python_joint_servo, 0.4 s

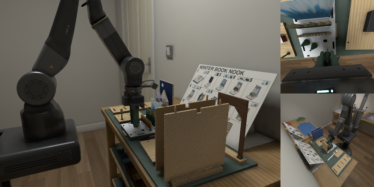R joints 2 33 116 0 31 -1, 394 -74 72, 0 0 -100, -1 -100 0, 21. Torso joints 483. Base. Camera 143 -770 377, 36 90 -24, 92 -38 -3
arm.servo_j([0.027, 0.579, 2.023, 0.007, 0.542, -0.021])
arm.gripper.move(0.021)
torso.move(0.483)
base.move(0.000, 0.000, 0.000)

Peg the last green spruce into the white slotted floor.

arm.servo_j([0.032, 0.612, 2.032, 0.002, 0.497, -0.023])
arm.gripper.move(0.000)
base.move(0.000, 0.000, -0.001)
